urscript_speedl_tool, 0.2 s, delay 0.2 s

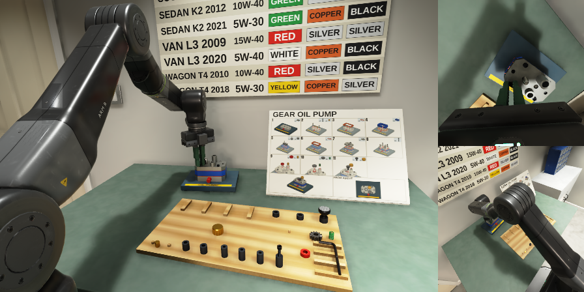R -87 314 874, 0 100 0, 86 0 51, 8. Base. Camera 410, -1 28 96, 100 5 0

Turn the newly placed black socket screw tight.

speedl(in_tool([0.000, -0.002, 0.000, 0.01, 0.00, 2.10]), a=5)
rq_move(254)
set_base([0.000, 0.000, 0.00])
